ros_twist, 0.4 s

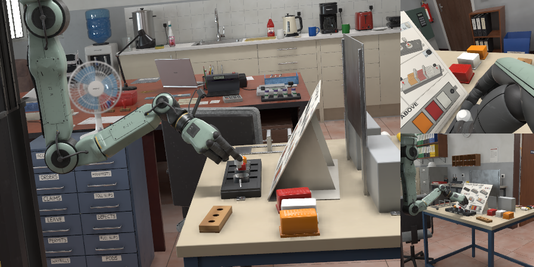R 592 -58 104, 72 11 -68, 16 -99 1, 9, tips 20 36 148, 21 74 149, 9 54 76, -14 51 68. Base. Camera 656 -1916 557, -8 98 -20, 99 7 -9

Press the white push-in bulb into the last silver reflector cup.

twist: {linear: {x: 0.009, y: 0.027, z: -0.061}, angular: {x: 0.00, y: 0.00, z: 0.00}}
gripper: {position: 0.000}
thumb: {thumb_x: 0.000, thumb_y: 0.000, thumb_z: 0.000}
index: {index_x: 0.000, index_y: 0.000, index_z: 0.000}
middle: {middle_x: 0.000, middle_y: 0.000, middle_z: 0.000}
ring: {ring_x: 0.000, ring_y: 0.000, ring_z: 0.000}
cmd_vel: {linear: {x: 0.000, y: 0.000}, angular: {z: 0.000}}
